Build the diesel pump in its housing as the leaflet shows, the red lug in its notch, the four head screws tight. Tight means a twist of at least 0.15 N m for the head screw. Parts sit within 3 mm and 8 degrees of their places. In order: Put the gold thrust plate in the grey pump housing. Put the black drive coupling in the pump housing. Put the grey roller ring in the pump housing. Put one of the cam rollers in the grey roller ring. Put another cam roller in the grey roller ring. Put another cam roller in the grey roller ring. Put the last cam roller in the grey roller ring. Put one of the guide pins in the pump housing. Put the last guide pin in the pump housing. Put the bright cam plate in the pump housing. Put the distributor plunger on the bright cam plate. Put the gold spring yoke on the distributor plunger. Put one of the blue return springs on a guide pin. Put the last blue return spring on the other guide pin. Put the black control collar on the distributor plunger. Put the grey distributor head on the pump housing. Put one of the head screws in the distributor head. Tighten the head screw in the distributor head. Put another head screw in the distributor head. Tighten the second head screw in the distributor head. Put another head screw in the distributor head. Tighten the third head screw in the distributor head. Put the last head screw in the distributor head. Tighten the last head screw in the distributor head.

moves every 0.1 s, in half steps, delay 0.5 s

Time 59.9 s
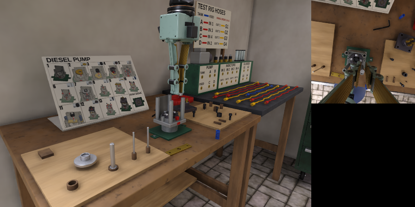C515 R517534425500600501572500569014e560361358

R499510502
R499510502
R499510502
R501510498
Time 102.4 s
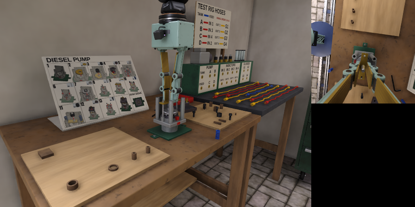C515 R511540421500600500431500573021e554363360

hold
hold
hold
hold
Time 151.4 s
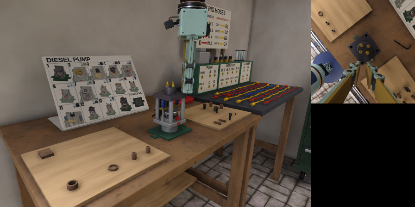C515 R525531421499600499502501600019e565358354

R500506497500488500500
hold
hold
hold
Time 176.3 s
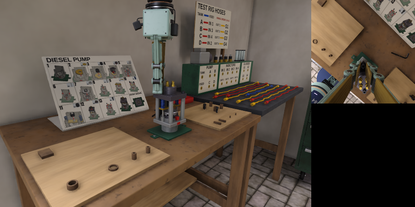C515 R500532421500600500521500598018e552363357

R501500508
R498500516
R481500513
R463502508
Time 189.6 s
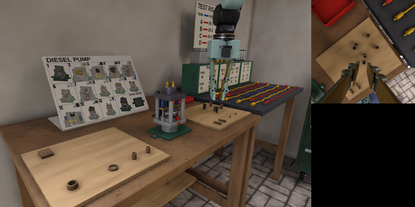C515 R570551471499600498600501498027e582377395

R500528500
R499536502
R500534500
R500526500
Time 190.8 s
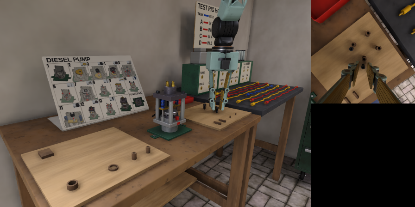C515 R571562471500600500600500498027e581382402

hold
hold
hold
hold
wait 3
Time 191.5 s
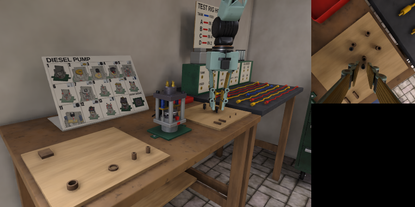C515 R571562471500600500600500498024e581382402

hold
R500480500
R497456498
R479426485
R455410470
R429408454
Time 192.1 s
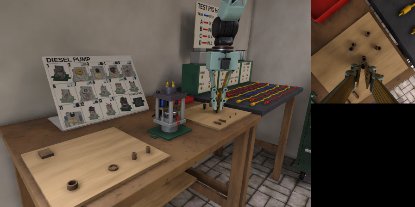C515 R571562471500600500600500498011e581382402

R412420444
R401434436
R397442431496500502500
R394452428
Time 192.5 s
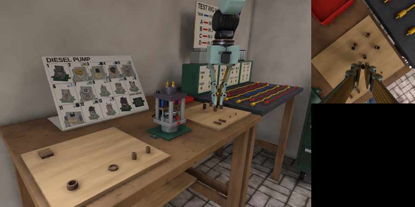C515 R570556470500600500600500498011e581377396

R392460427
R388466427
R389472428
R400482433
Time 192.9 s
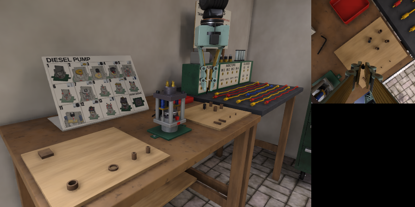C515 R552535458501600501600499498011e574367378

R417494445
R450512467
R481526486
R497522498
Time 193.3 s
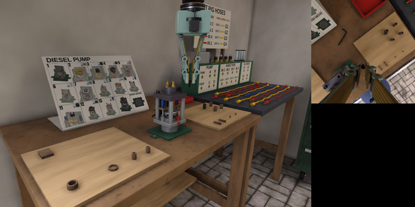C515 R529526443502600502600498498011e566362363

hold
hold
hold
hold
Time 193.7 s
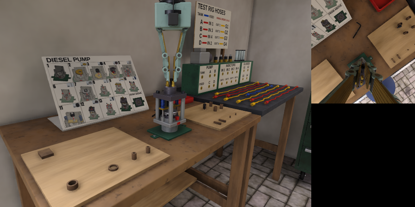C515 R512524432502600501600498498011e559361358

hold
R498502499
R497502500
R497504500
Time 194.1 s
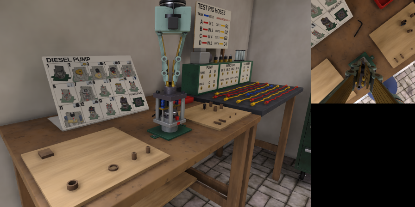C515 R511527432500600500600500498011e559362359

R498504499
R500506500
R500508500
R500510500
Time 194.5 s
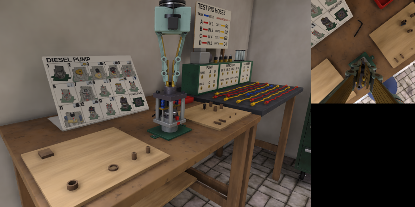C515 R511527432500600500600500498011e558362359

R500508500
R502508501
R502508501
R500510500
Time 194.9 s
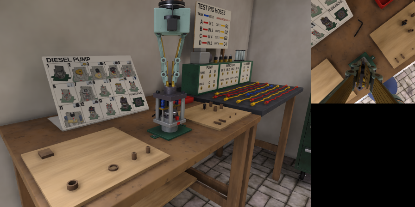C515 R511528432500600500600500498011e558362360

R501508498
R500508500500500500514
R500500500500500500507
hold
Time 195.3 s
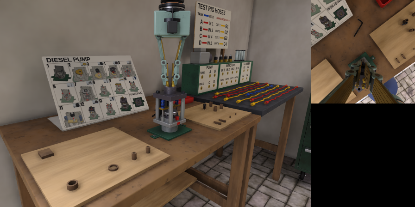C515 R511530432500600500600500498011e557363361

hold
hold
hold
hold
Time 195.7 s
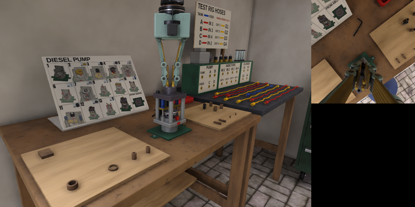C515 R511532432500600499600500498012e556364362

hold
hold
R501500496
R502500494
R501500496
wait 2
R510502497
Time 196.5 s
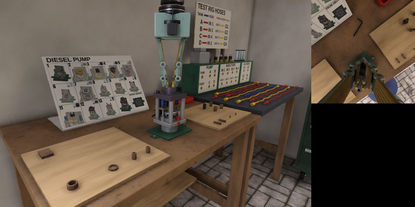C515 R511531432500600500600500498019e557363362

R516502499
R513502517
R507502535
R493500534
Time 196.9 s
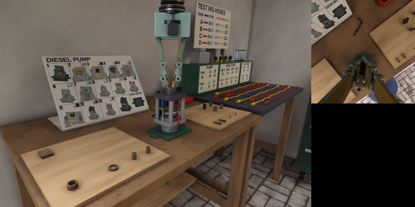C515 R511531431500600500600500498019e557363362

R479500512
R478500482
R491500464
R511500468
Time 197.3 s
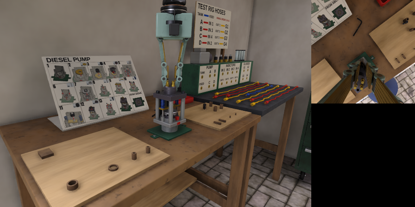C515 R512532432499600500600501498020e557363362

R524500488
R523500519
R509500536
R491500533
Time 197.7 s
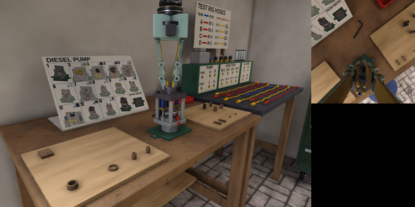C515 R510532434501600499600499498020e555365364

R478500514
R480500483
R492500463
R509500467
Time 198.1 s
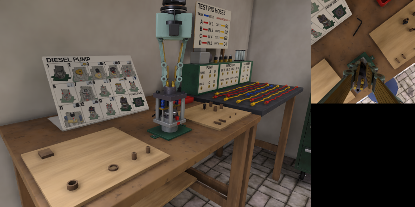C515 R512532432499600500600501498020e557363362

R523500489
R523500519
R509500536
R492500531
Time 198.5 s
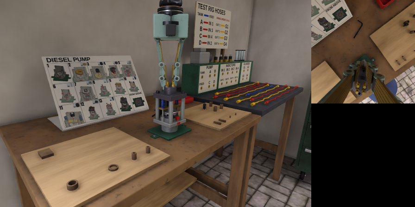C515 R510532434501600499600499498020e555365364

R477500511
R478500482
R493500465
R509500467
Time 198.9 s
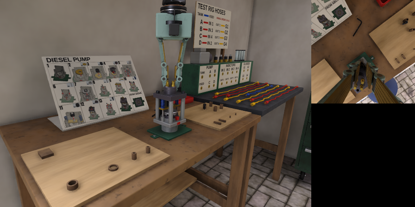C515 R512532432500600500600500498020e557363362

R524500488
R523500516
R509500536
R491500536
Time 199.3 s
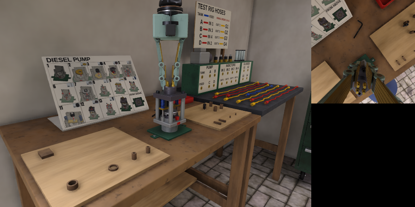C515 R510532434501600499600499498020e555365364

R478500516
R479500485
R492500463
R511498464
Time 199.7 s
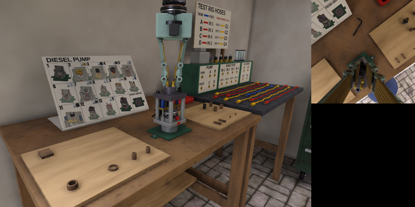C515 R512532432500600500600500498020e557363362

R523500485
R522500518
R509500536
R493500534
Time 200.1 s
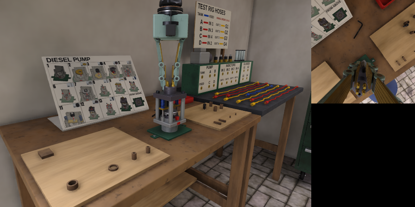C515 R510532434501600500600499498020e555365365

R478500514
R478502482
R492500463
R509500467
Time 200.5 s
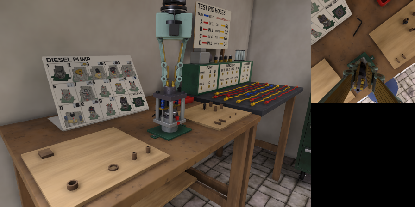C515 R512532432499600500600501498020e557363362

R524500488
R523500516
R509500536
R493500534
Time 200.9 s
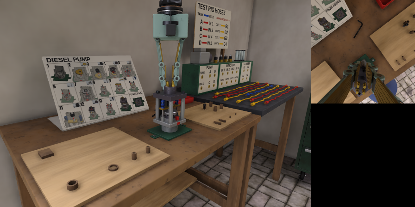C515 R510532434501600499600499498020e555365364

R478500514
R478500482
R491500464
R509500467
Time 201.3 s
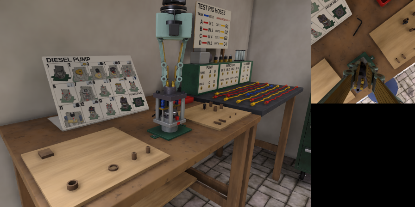C515 R512532432499600500600501498020e557363362

R524500490
R524500518
R509500536
R493500534
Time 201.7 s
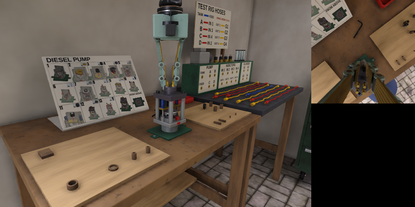C515 R510532434501600499600499498020e555365364

R478500514
R478502482
R492500463
R509500467
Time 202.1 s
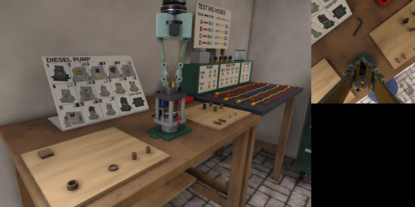C515 R512532432499600500600501498020e557363362

R524500488
R523500519
R509500536
R492500531
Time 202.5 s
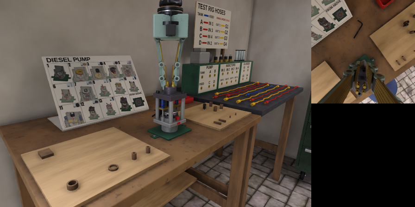C515 R510532434501600499600499498020e555365364

R478500514
R478500482
R491502464503498500500
R501506471502484501500
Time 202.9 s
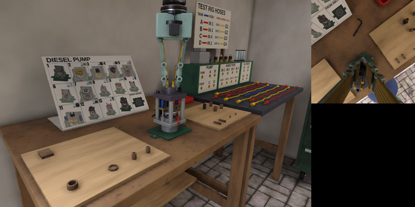C515 R512532432499600500600501498020e557363362

R509508494500468500500
R508506503500454500500
R506504502500450500490
R503504500500466500500
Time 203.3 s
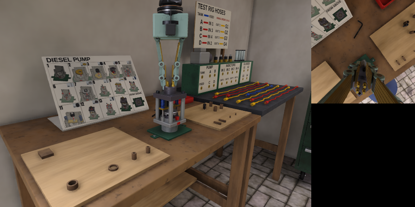C515 R510531434501600499600499498020e556364364

hold
hold
hold
hold
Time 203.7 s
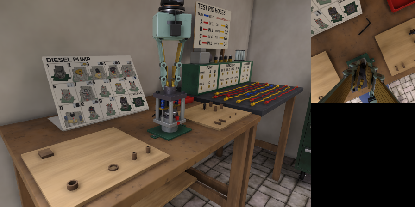C515 R511532432500600500597500524019e556363362

hold
hold
hold
R501504498500500500496
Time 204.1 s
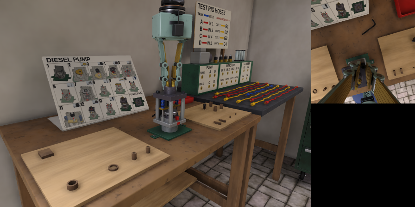C515 R511532432500600500594500534019e557363362

hold
hold
R501504498498516499500
R501504498498532499500
R501504498500540500500
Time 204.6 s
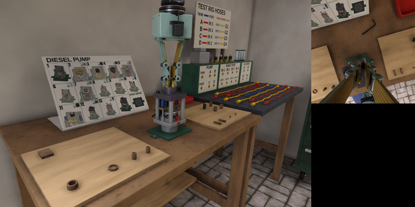C515 R511532432500600500594500534012e557363362

R501504498500540500500
R501504498500542500500
R501504498500542500500
R501504498500542500500
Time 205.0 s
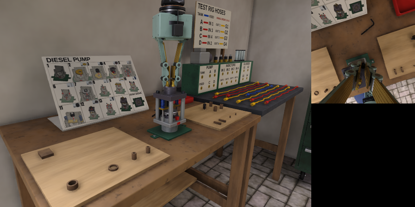C515 R511532432500600500596500527012e557363362

R501504498500542500500
R501504498500542500500
R501504498500538500500
R501504498500526500500
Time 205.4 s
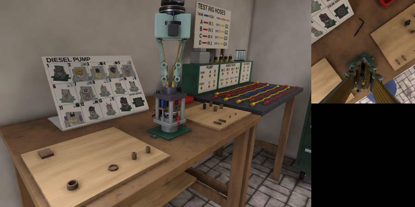C515 R511532432500600500600500498012e557363362

hold
hold
hold
R500500500500500500500
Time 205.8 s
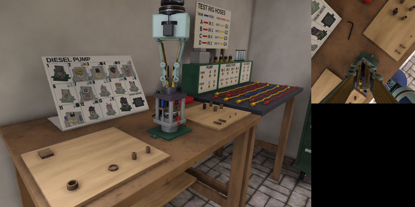C515 R511532432500600500595500469012e556363362

hold
hold
hold
R500500500500500500514
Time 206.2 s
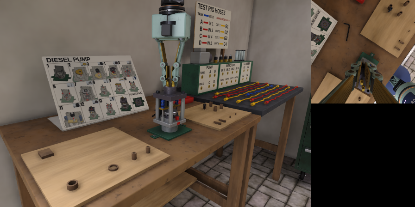C515 R511532432500600500593500463012e556363362

R500500500500500500506
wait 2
R500500500500492500500
R501500498500474500500
R501500496500458500500
R501498496500452500500
R501498496500460500500
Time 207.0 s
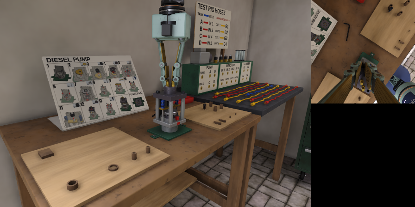C515 R511532432500600500593500463017e556364362

R500498497500478500500
hold
hold
hold
